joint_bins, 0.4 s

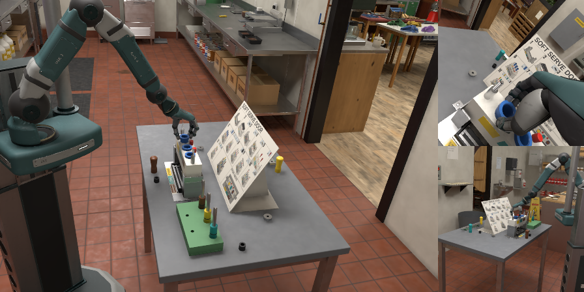R joints -70 29 121 -9 3, 227 504 1020, -1 4 -100, 38 92 3, 32, tips 16 23 124, 21 69 125, 4 70 125. Torso joints 748. Base. Camera 1157 -431 1714, -55 68 -49, 75 65 7

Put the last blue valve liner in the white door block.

128 133 128 123 128 47 128 128 128 128 128 128 128 128 128 128 128 128 128
